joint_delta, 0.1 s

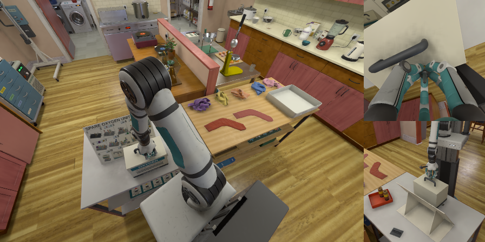R joints -9 31 129 -1 19 -167, 443 57 203, 0 -1 -100, -100 7 0, 20, tips 0 -16 146, 16 -5 146, 10 15 146, -11 15 146, -16 -5 146. Torso joints 896. Base. Camera 3 140 1018, 50 -40 -77, -62 -79 0

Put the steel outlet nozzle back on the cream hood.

R501509498499492500485t500515491i480508487m490481487r512480486l520510487 B500500500
